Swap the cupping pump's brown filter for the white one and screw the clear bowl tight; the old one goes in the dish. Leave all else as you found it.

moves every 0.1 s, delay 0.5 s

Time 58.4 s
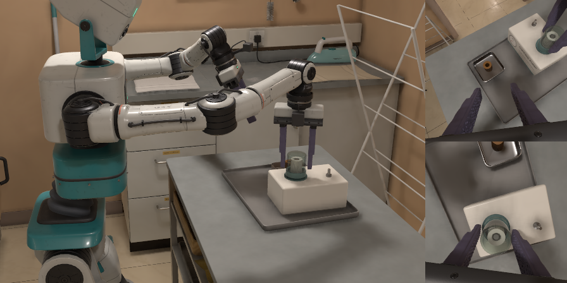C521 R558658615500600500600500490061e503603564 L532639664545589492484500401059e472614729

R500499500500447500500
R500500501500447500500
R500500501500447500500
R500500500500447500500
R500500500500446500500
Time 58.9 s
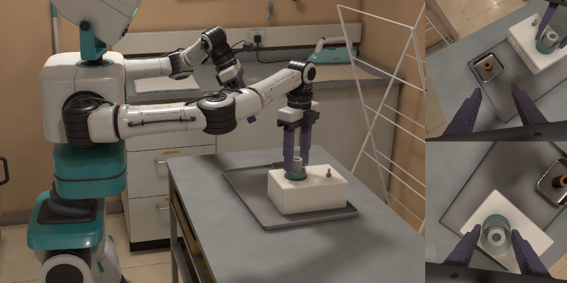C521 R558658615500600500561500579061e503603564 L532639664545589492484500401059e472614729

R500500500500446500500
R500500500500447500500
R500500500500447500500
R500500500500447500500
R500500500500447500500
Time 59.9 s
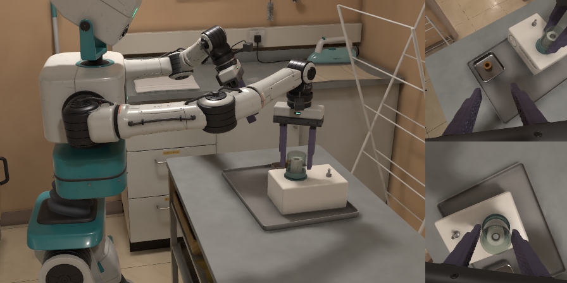C521 R558658615500600500402500520061e503602565 L532639664545589492484500401059e472614729

R500500500500447500500
R500500500500447500500
R500500500500447500500
R500500500499450500500
R500500500499469500500
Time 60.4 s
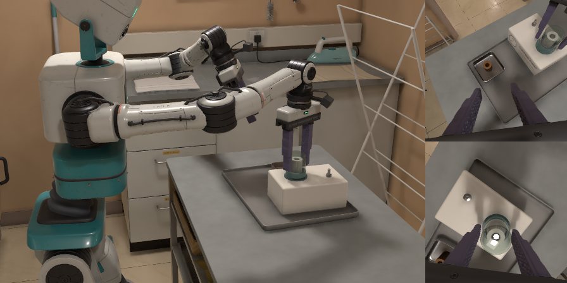C521 R558658615500600500431500427061e503602564 L532639664545589492484500401059e472614729

R500500500500489500500
hold
R500500500500501500481
hold
hold
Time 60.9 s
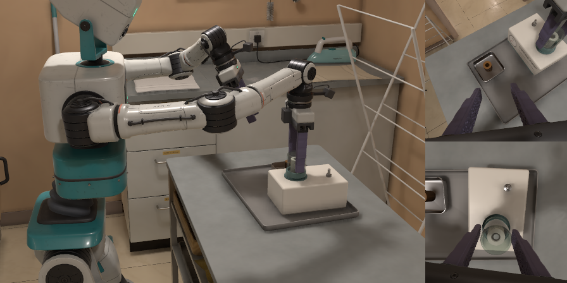C521 R558658615500600500519500402061e503602564 L532639664545589492484500401059e472614729

hold
hold
hold
R500500500500503500500
R500500500500522500500
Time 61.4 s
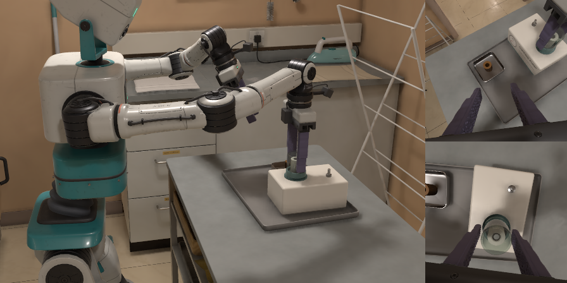C521 R558658615500600500523500403061e503602565 L532639664545589492484500401059e472614729

R500500500500543500500
R500500500500552500500
R500500500500554500500
R500500500500554500500
R500500500500554500500
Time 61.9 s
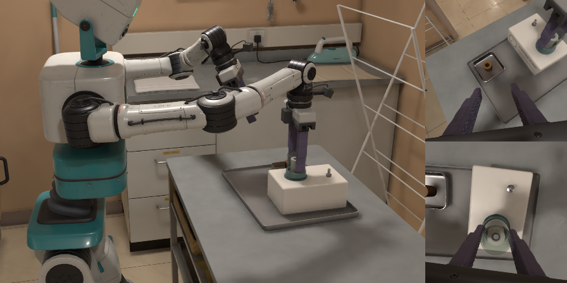C521 R558658615500600500516500401052e503602565 L532639664545589492484500401059e472614729

R500500500500554500500
R500500500500553500500
R500500500500553500500
R500500500500554500500
R500500500500554500500
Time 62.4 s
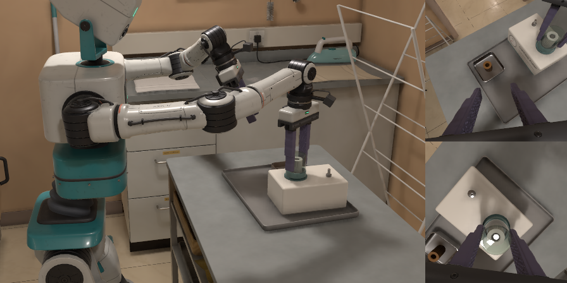C521 R558658615500600500426500432052e503602565 L532639664545589492484500401059e472614729

R500500500500554500500
R500500500500554500500
R500500500500553500500
R500500500500553500500
R500500500500554500500
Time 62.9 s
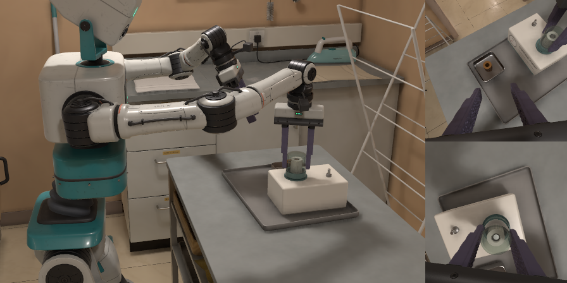C521 R558658615500600500404500527052e503602564 L532639664545589492484500401059e472614729

R500500500500554500500
R500500500500554500500
R500500500500554500500
R500500500500554500500
R500500500500553500500
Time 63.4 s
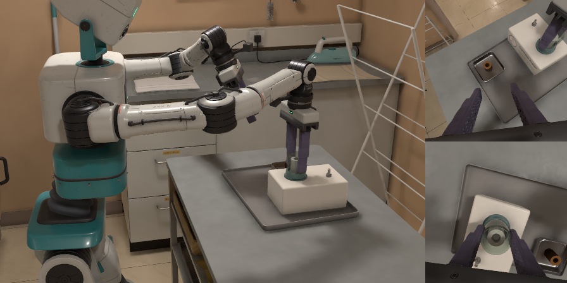C521 R558658615500600500473500596052e503602564 L532639664545589492484500401059e472614729

R500500500500553500500
R500500500500554500500
R500500500500552500500
R500500500500542500500
R500500500500531500500
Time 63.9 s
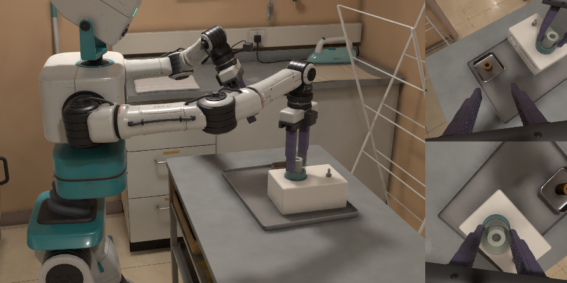C521 R558659615500600500569500573052e503602564 L532639664545589492484500401059e472614729

R500500500500522500500
R500500500500516500500
R500500500500512500500
R500500500500509500500
R500500500500507500500
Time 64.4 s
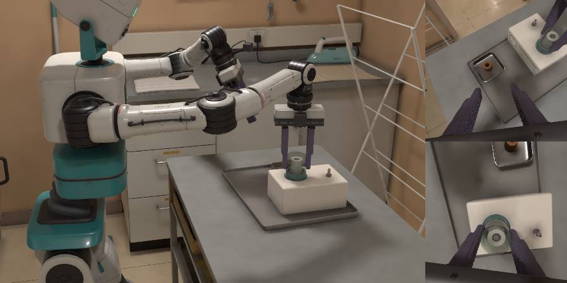C521 R558659615500600500600500492052e503602564 L532639664545589492484500401059e472614729

R500500500500505500500
hold
hold
R500500499500503500518
hold
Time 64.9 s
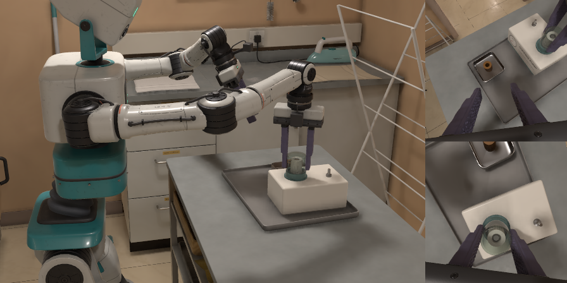C521 R558659615500600500596500471052e503602565 L532639664545589492484500401059e472614729

hold
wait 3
R500494501
R500483501
R498471499500500499503
R496463494500499498500
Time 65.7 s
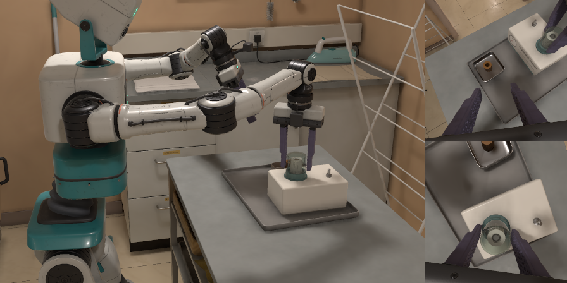C521 R558659615500600500595500469070e503602564 L532639664545589492484500401059e472614729

R494466487500497496500e497489479
R491477480500493491500
R488487476500491487503
R487490475501491487500
R486490475501490487500
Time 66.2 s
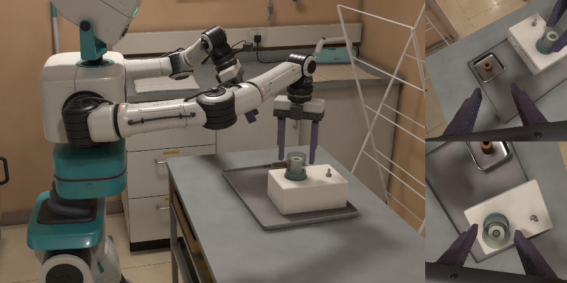C521 R557652615501600500595499468073e503599565 L532639664545589492484500401059e472614729

R486490475500490487500
R486490475500490487503
R486489476500491487500
R487491479500492489500
R490493483500493491500
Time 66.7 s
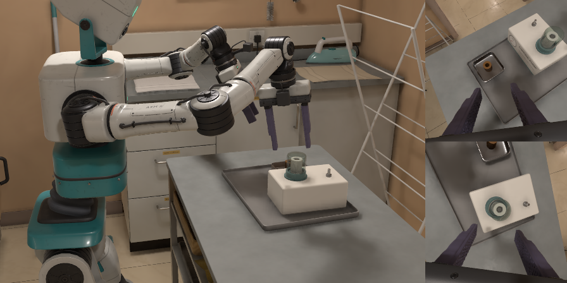C521 R552639604519598501596482479076e500596544 L532639664545589492484500401059e472614730

R494496489500495495500
hold
R500500500500500500500
hold
hold
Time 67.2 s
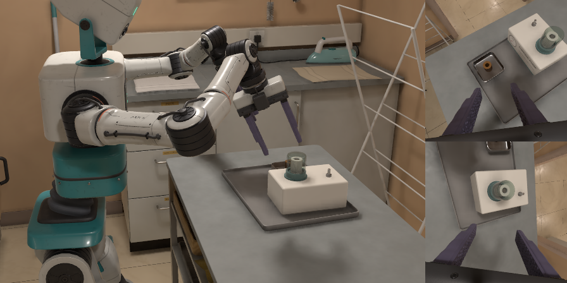C521 R545634591543590507590457496079e489598520 L532639664545589492484500401059e472614730

hold
hold
hold
hold
hold
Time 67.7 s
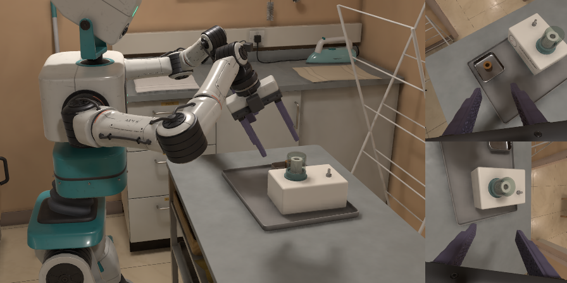C521 R543633588547588509588453499079e485599516 L532639664545589492484500401059e472614730

hold
hold
hold
hold
hold
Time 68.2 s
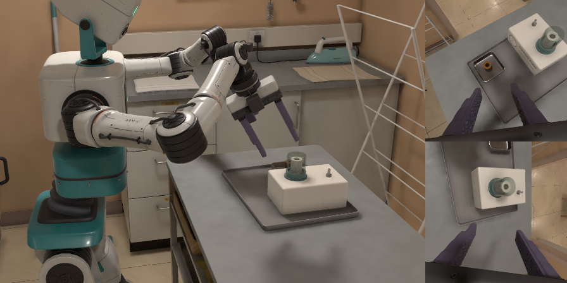C521 R543633588547588509588453499079e485599516 L532639664545589492484500401059e472614730

hold
hold
hold
hold
hold
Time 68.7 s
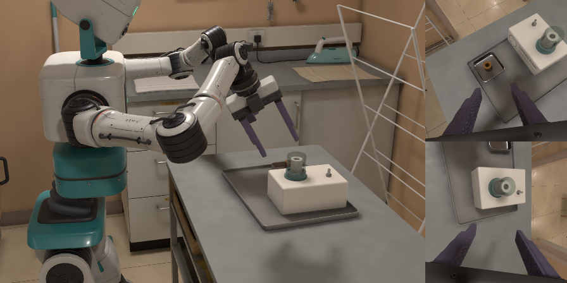C521 R543633588547588509588453499079e485599516 L532639664545589492484500401059e472614730

done
